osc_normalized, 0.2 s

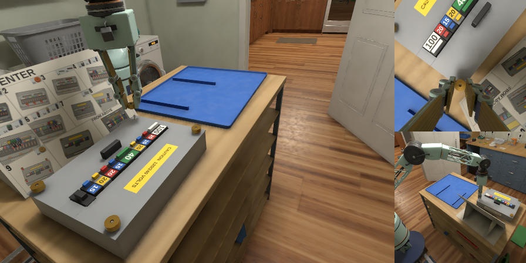R 779 -596 1021, 0 0 -100, -84 -54 0, 24. Base. Camera 1304 -1033 1312, -46 70 -55, 86 50 -9

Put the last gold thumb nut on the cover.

[0.000, 0.000, -0.053, 0.000, 0.000, 0.000, 1.00, 0.000, 0.000, 0.000]
